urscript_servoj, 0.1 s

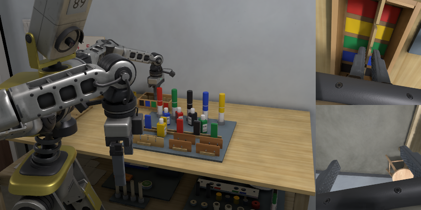R joints 9 110 12 120 118 -98 32, 301 -364 1127, 0 0 -100, 0 100 0, 110. L joints 94 88 -116 59 -78 71 -49, 302 678 873, 0 0 -100, -31 -95 0, 13. Torso joints 423. Base. Camera 423 -987 1524, -7 92 -38, 100 6 -4
servoj([0.1629, 1.9208, 0.2175, 2.0867, 2.0670, -1.7159, 0.5625]) # right
rq_move(0) # right
servoj([1.6460, 1.5392, -2.0324, 1.0327, -1.3686, 1.2424, -0.8596]) # left
rq_move(225) # left
set_torso([0.423])
set_base([0.000, 0.000, 0.0000])

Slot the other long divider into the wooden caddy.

set_base([0.000, 0.000, 0.0004])
